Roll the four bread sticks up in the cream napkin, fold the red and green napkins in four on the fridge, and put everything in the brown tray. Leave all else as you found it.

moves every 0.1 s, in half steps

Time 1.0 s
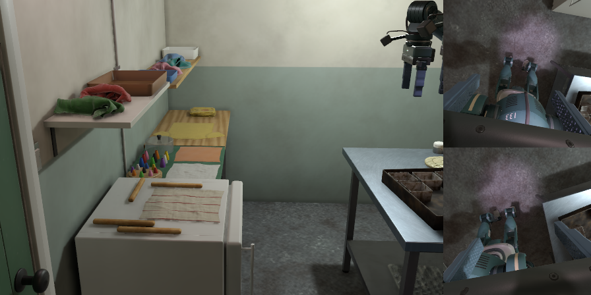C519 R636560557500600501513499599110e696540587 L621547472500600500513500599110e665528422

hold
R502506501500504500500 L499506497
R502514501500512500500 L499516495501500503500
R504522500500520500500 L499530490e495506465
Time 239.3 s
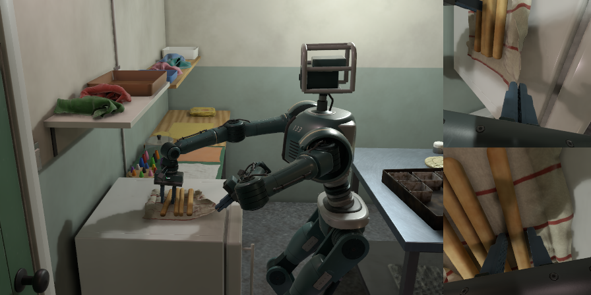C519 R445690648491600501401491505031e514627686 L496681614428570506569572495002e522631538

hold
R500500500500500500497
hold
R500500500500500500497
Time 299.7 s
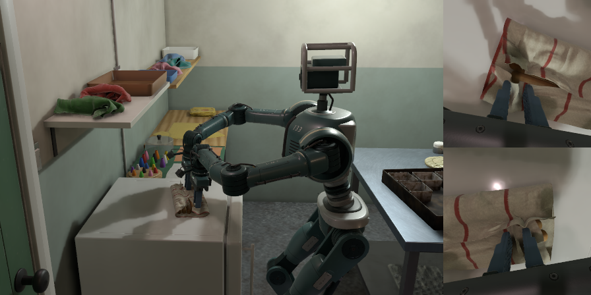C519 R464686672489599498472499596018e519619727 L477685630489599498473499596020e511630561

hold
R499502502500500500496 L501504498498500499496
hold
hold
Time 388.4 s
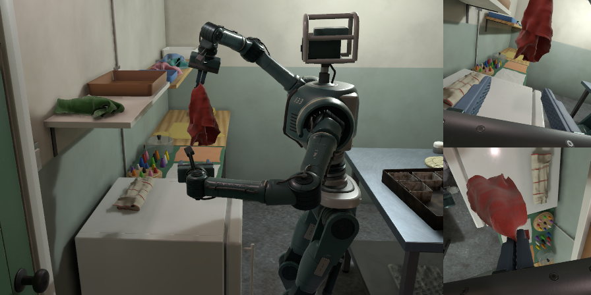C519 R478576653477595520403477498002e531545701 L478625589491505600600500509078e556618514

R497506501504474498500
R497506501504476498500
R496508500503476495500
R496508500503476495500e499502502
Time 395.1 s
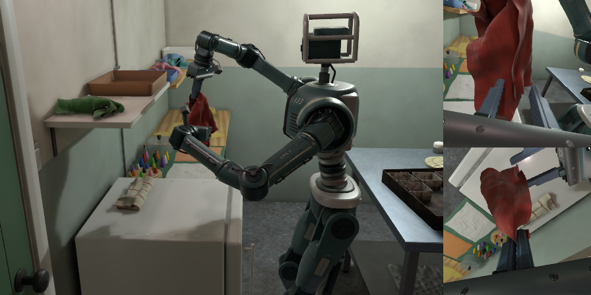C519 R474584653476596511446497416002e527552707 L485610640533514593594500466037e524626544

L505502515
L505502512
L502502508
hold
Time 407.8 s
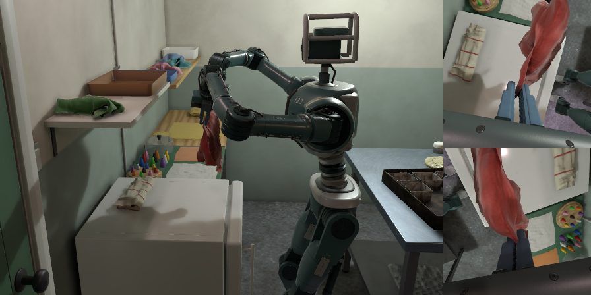C519 R489607682484598512402482513002e536558739 L484607644484591538599517500008e512583554

hold
R500500500
hold
hold
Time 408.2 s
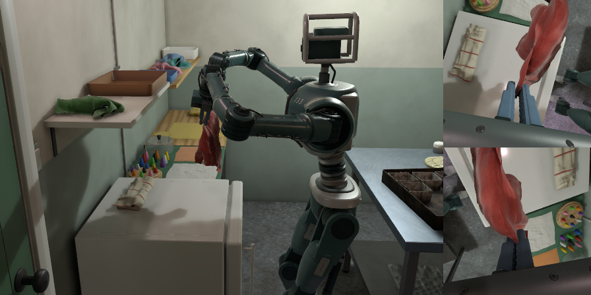C519 R489607682484598512402482513002e536558739 L484607644485591538599517500008e512583554

hold
hold
hold
hold
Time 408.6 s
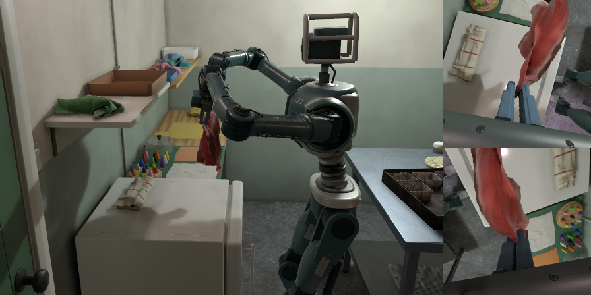C519 R489607682484598512402482513002e536559739 L484607644485591538599517500008e512583554

hold
hold
hold
hold
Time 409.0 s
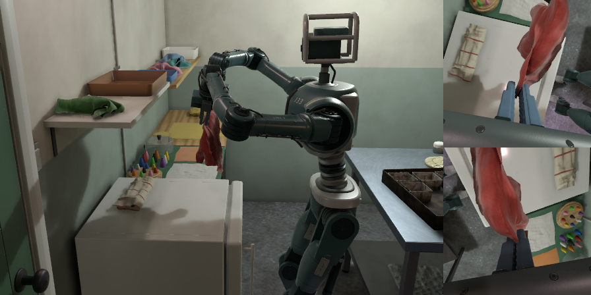C519 R489607682484598512402482513002e536559739 L484607644485591538599517500008e512583554

hold
hold
hold
hold
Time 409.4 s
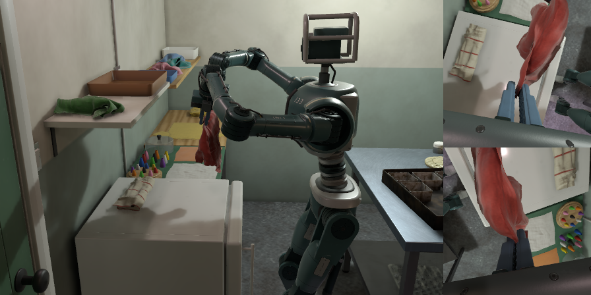C519 R489607682484598512402482513002e536559739 L484607644485591538599517500008e512583554

hold
hold
hold
hold
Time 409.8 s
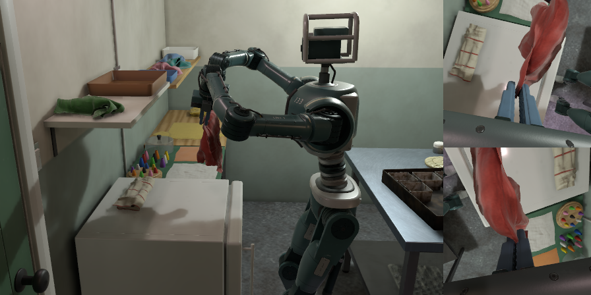C519 R489607682484598512402482513002e536559739 L484607644485591538599517500008e512583554

hold
hold
hold
hold
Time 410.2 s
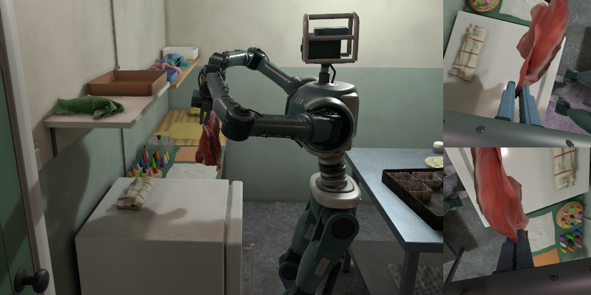C519 R489607682484598512402482513002e536559739 L484607644485591538599517500008e512583554

hold
hold
hold
hold
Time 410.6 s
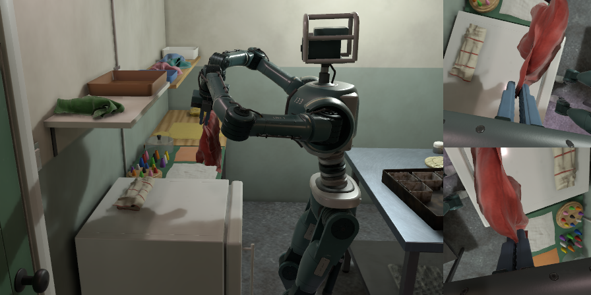C519 R489607682484598512402482513002e536559739 L484607644485591538599517500008e512583554

hold
hold
hold
R501500503500502500500
R500500507
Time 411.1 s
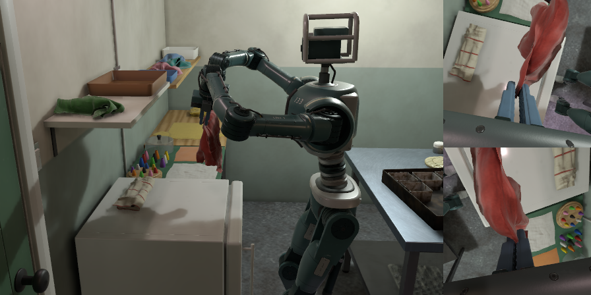C519 R489607682484598512403482513002e536559739 L484607644485591538599517500008e512583554

R500500512499504502500
R500500516499504502500
R502500517500504500500
R502500517500504500500 L500500500498500499500
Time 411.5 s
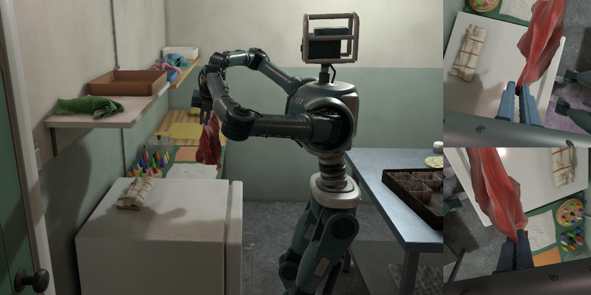C519 R489607685483598511403482516002e538559741 L484607644485591539599517500008e512583555

R502500520500506500500
R501500522500506500500
R501500522500506500500
R501500522500506500500
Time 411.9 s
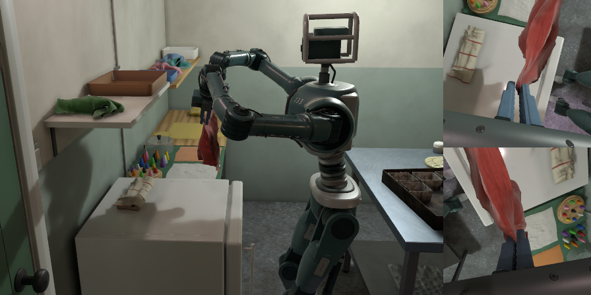C519 R489607688483598510404481520002e539560744 L484607645485591539599516499009e512583555

R501500522 L495502488
R502500520503504499500
hold
hold
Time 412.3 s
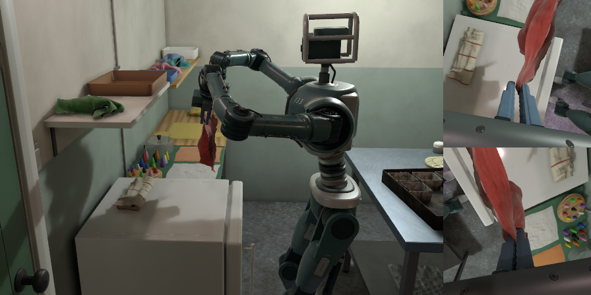C519 R489607689483598510404481521002e540560745 L485607646486591540599516499009e512583555

R501500514
hold
hold
hold
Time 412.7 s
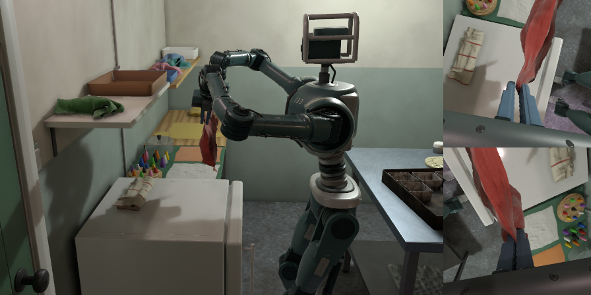C519 R489607689483598510404481521002e540560745 L485607646486591540599516499009e512583555

hold
hold
hold
hold
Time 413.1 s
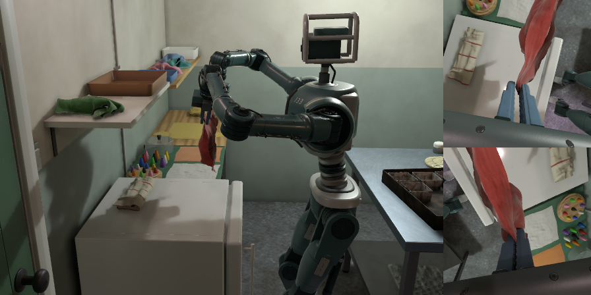C519 R489607689483598510404481521002e540560745 L485607646486591540599516499009e512583555

hold
hold
hold
hold
hold
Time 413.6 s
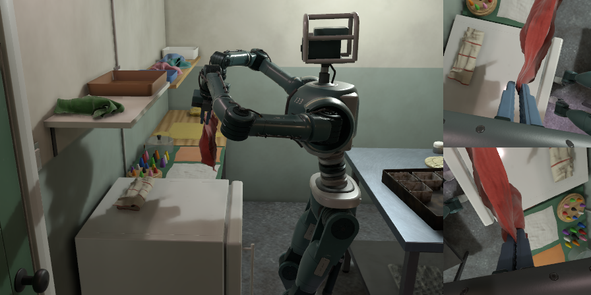C519 R489607689483598510404481521002e540560745 L485607646486591540599516499009e512583555

hold
hold
hold
R501502505501500498500 L496504484
R500506496499496497500 L499506481494498499500
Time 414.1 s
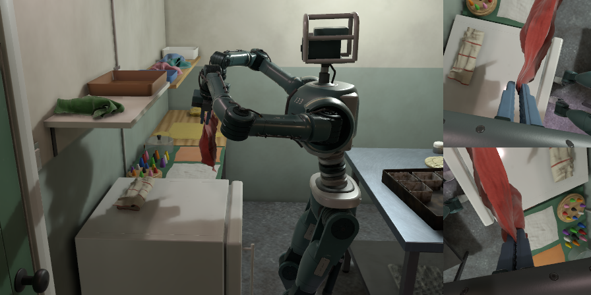C519 R489607689483598510404481521002e540560745 L485607646486591540599516499009e512583555

R499512486499494495500 L504510481492498498500
R500518479497492494500 L509514484491498495500
R505524480497492494500 L514520485492500493500
R509532480498494492500 L520528486495502493500
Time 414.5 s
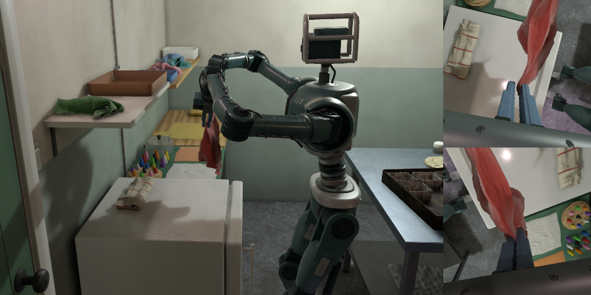C519 R490611684487599507402486516002e537562743 L487610643489593535599513498008e512583555

R518544481498496492500e490510494 L522540485498504492500
R525554482499500490500 L524552484500504493500
R521556484499500490500 L517558482500502493500
R513558486498500492500 L509560484498502492500
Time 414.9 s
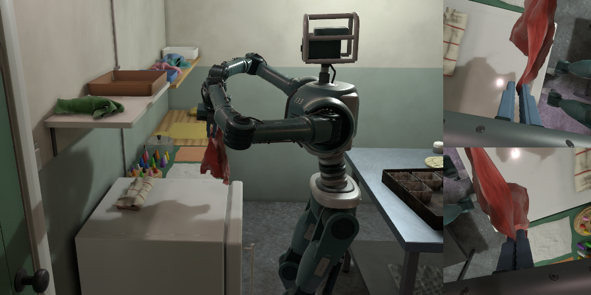C519 R494621681493600506401492515002e535565742 L491620640494594535600508496008e513589550

R496556491499500495500 L493556489
R478552494 L476554493
R463552497 L464552495500500500500
R453552498e479520481 L454552496
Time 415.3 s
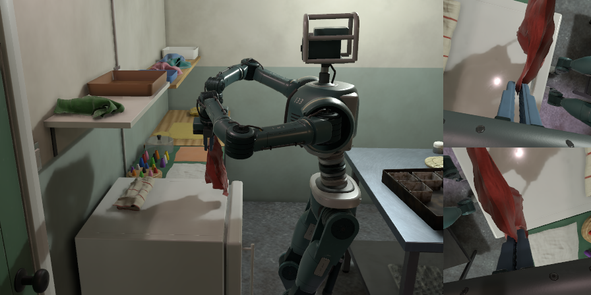C519 R490633679496600505401495515002e530571740 L487632638497594534600505495008e513596549

R450550498501500503500 L450550498501500503500
R452546499500500504500 L451548501500498504500
R451544501500500507500 L452546502499498506500e497512510
R450544503499498509500 L450544503500498507500
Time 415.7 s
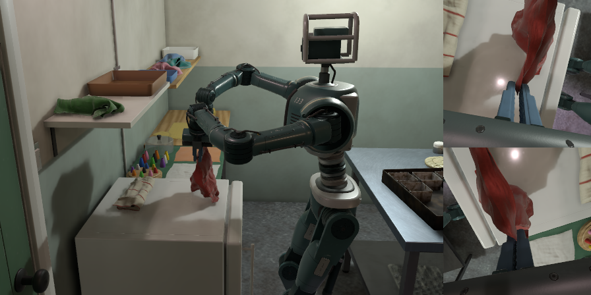C519 R479643679493600506401492515002e526576735 L477642638495594534600507496008e513600552

R448544502499498509500 L448542502501496510500
R448542502501500510500 L447544504501496510500
R449542505501500510500 L450544503499496509500
R451542504501500510500e486520480 L451542504499498509500
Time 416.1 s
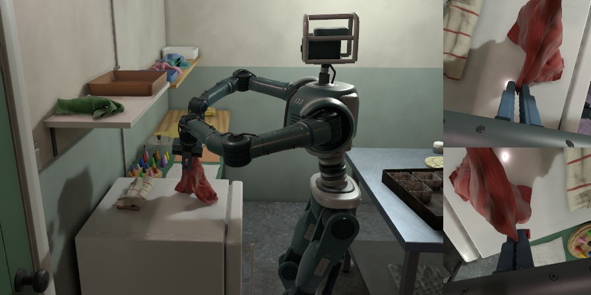C519 R468653680487599506402486514002e523582731 L465652639488593535599513499008e511604556

R453544505498500511500e489520484 L453542505501498510500
R456542504500498512500 L457544507501496510500
R459544506500498512500 L459546506501494510500
R458546505500500512500 L458546505500496512500
